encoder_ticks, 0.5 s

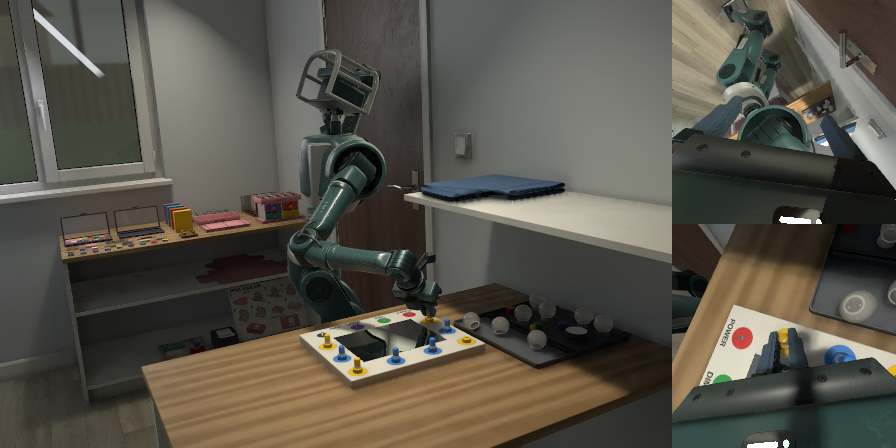R joints -48 33 62 94 -85 90 -91, 164 -538 53, 44 46 -77, 73 -69 1, 13. L joints 153 -6 76 126 20 104 125, 101 363 417, 14 -57 -81, 84 -37 40, 110. Torso joints 384. Base. Camera -273 -1961 618, 14 97 -21, 99 -15 -6
1503,2420,2748,3116,1082,3077,1011,13,3787,1982,2915,3478,2274,3232,3476,110,384,0,0,2048

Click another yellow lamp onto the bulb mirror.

1508,2417,2723,3102,1061,3061,1001,0,3785,1971,2913,3481,2273,3238,3478,110,382,0,0,2048
